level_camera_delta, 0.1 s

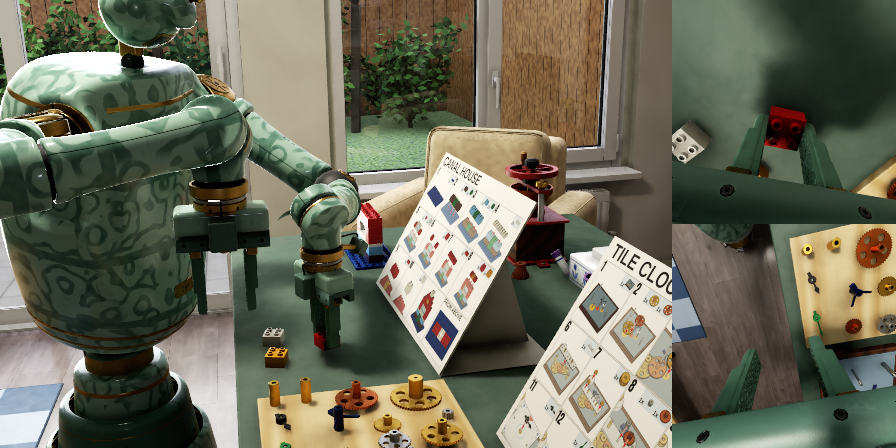R -149 350 897, -2 100 0, 98 1 18, 48. L -37 524 1171, 1 100 1, 53 0 -85, 31. Base. Camera 560, -1 27 96, 100 4 0

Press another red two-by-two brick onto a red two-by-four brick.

R500500500 L505471523500490500470 B500500500
